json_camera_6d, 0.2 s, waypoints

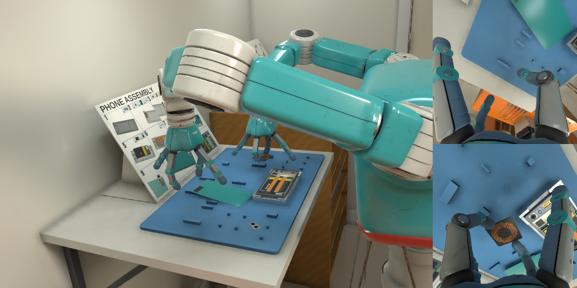R 135 40 1123, 9 94 33, -44 34 -83, 42, tips 0 -29 111, 90 0 113, 0 26 111, -90 0 114. L -62 76 862, 9 94 33, 59 -32 75, 59, tips 0 36 123, 96 0 108, 0 -37 124, -96 0 109. Base. Camera 480, -9 -94 -33
{"right": {"position": [0.135, 0.040, 1.123], "rotation": [0.893, 0.070, -0.445, -0.441, 0.337, -0.832], "gripper": 0.042, "thumb": [0.000, -0.029, 0.111], "index": [0.090, 0.000, 0.113], "middle": [0.000, 0.026, 0.111], "ring": [-0.090, 0.000, 0.114]}, "left": {"position": [-0.062, 0.076, 0.862], "rotation": [-0.805, -0.127, 0.580, 0.587, -0.316, 0.746], "gripper": 0.059, "thumb": [0.000, 0.036, 0.123], "index": [0.096, 0.000, 0.108], "middle": [0.000, -0.037, 0.124], "ring": [-0.096, 0.000, 0.109]}, "base": [0.000, 0.000, 0.000]}

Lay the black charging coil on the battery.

{"right": {"position": [0.142, 0.056, 1.073], "rotation": [0.945, 0.022, -0.326, -0.313, 0.344, -0.885], "gripper": 0.039, "thumb": [0.000, -0.028, 0.110], "index": [0.089, 0.000, 0.114], "middle": [0.000, 0.025, 0.111], "ring": [-0.093, 0.000, 0.112]}, "left": {"position": [-0.063, 0.076, 0.862], "rotation": [-0.805, -0.127, 0.580, 0.587, -0.316, 0.745], "gripper": 0.059, "thumb": [0.000, 0.036, 0.123], "index": [0.096, 0.000, 0.108], "middle": [0.000, -0.037, 0.123], "ring": [-0.096, 0.000, 0.108]}, "base": [0.000, 0.000, 0.000]}
